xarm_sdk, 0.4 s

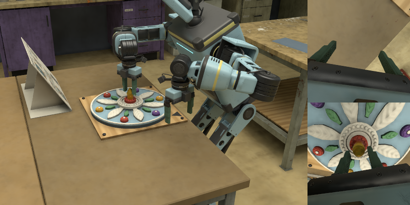R 479 48 110, 0 0 -100, -49 87 0, 43. L 405 407 144, -1 0 -100, -96 -30 1, 110. Base. Camera 1001 1499 835, -36 -81 -46, -92 40 1
right.set_servo_cartesian([479.4, 48.2, 110.0, 180.0, 0.1, -150.5])
right.set_gripper_position(333)
left.set_servo_cartesian([405.2, 407.4, 144.2, 179.5, 0.4, -72.8])
left.set_gripper_position(847)
base.move(0.0, 0.0, 0.0)

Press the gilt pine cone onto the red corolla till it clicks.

right.set_servo_cartesian([473.1, 3.9, 154.3, 180.5, 0.4, -150.5])
right.set_gripper_position(642)
left.set_servo_cartesian([405.0, 407.4, 144.5, 179.5, 0.4, -72.8])
base.move(0.1, 0.0, 0.0)
